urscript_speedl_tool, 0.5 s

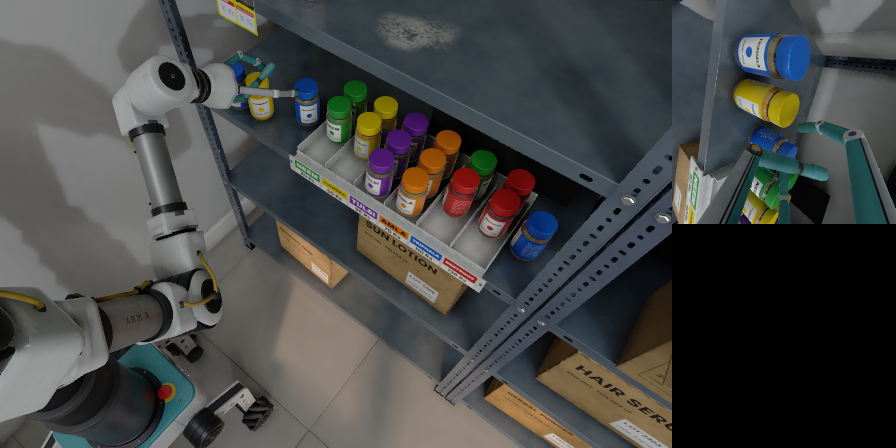R -139 678 764, 52 57 64, 55 -79 27, 83, tips 0 54 154, 25 15 200, -53 31 199. Base. Camera 1573, 0 85 52, 100 0 0

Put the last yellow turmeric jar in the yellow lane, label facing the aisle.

speedl(in_tool([0.062, -0.030, -0.036, 0.21, 0.69, -0.51]), a=5)
rq_move(134)
set_thumb([0.000, 0.000, 0.000])
set_index([0.000, 0.000, 0.000])
set_middle([0.000, 0.000, 0.000])
set_base([0.000, 0.000, 0.000])
